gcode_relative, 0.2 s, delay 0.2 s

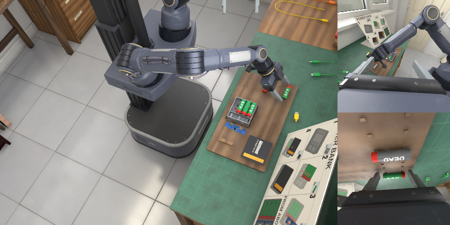R 645 0 26, 59 1 -81, -1 100 0, 80. L 407 101 301, 33 -85 -42, -92 -38 4, 110. Base. Camera 750 -836 1270, -34 38 -86, 87 46 -15

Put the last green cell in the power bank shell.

T1 G91 G1 X0.0 Y0.0 Z0.0 A-0.1 B0.2 C0.0 S36.0
